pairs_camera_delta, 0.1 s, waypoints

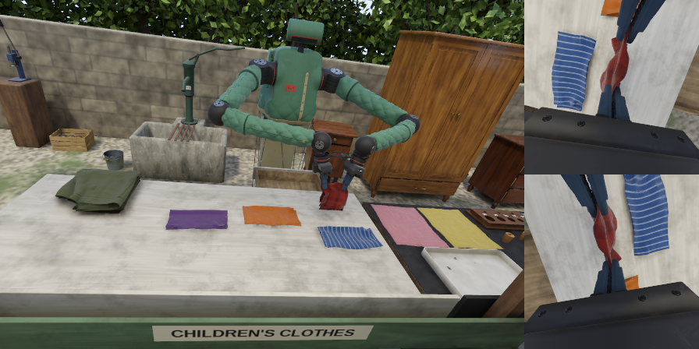R 284 52 1220, 15 92 37, 10 36 -93, 4. L 377 58 1232, -36 88 30, -11 -36 93, 4. Base. Camera 1565, 12 -87 -48

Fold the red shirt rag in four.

R: position x=-2 y=+4 z=+7 rotation rx=-3.2 ry=-0.4 rz=-0.3 grip=-4 | L: position x=+0 y=+4 z=+8 rotation rx=-3.1 ry=-0.2 rz=-0.4 grip=-4 | base forward=-1 left=+0 turn_left=+0.0
